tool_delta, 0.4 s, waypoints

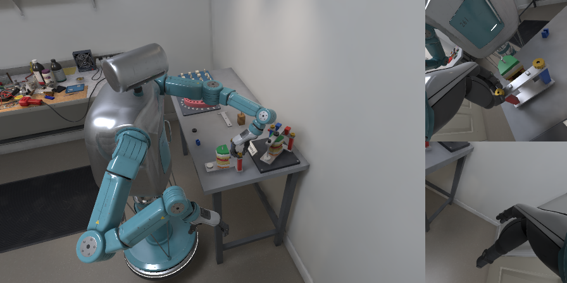R -49 851 514, -9 100 0, 99 9 5, 96, tips 15 -12 123, 21 106 124, 4 106 125. L 96 845 905, 0 100 0, 96 0 26, 14, tips 14 -33 124, 24 -61 125, 6 -62 125. Base. Camera 963, -2 65 76, 100 4 0

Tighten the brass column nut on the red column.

R500500500 L499499496500500499505t500503500i500498500m500497500 B500500500
